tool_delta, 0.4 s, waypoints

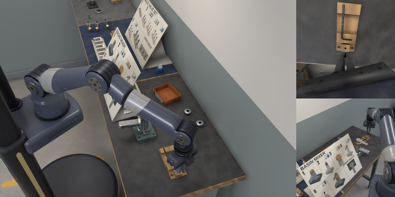R 120 930 576, 0 100 0, 77 0 64, 8. Base. Camera 1870, 0 69 72, 100 1 0

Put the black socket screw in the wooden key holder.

R512503514499500501492 B500500500
